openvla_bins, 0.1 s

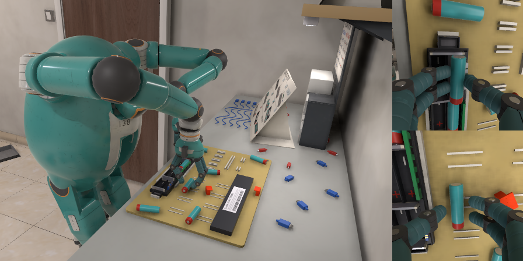R -24 157 954, -3 93 37, 94 16 -32, 28, tips 0 -23 145, 12 22 146, -12 22 147. L -19 77 1129, 22 90 37, 91 -5 -42, 13, tips 0 15 145, 12 -15 146, -12 -15 146. Base. Camera 550, 6 -92 -38

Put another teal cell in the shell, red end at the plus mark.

128 130 129 128 128 128 37 128 128 128 128 128 128 128 128 128 128 129 128 123 127 129 1 128 128 128 128 128 128 128 128 128 128 128 128
